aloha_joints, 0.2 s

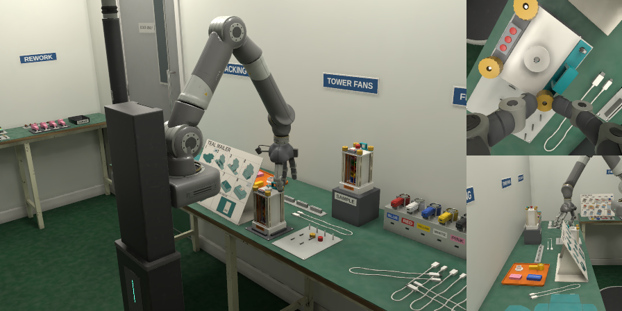R joints 0 28 -3 123 -6 35 -46, 500 -16 196, -1 1 -100, 85 53 0, 15, tips 0 -20 175, 30 104 172, 0 18 177, -30 104 171. Torso joints 865. Base. Camera -709 -1259 881, 59 75 -31, 78 -63 -4
[-0.002, 0.482, -0.048, 2.145, -0.097, 0.606, -0.806, 0.10, 0.000, -0.020, 0.175, 0.030, 0.104, 0.172, 0.000, 0.018, 0.177, -0.030, 0.104, 0.171, 0.865, 0.000, 0.000, 0.000]

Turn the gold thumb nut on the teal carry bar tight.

[-0.049, 0.485, -0.096, 2.143, -0.068, 0.610, -0.664, 0.00, 0.000, 0.000, 0.166, 0.030, 0.099, 0.175, 0.000, -0.013, 0.161, -0.030, 0.097, 0.175, 0.865, 0.000, 0.000, 0.000]
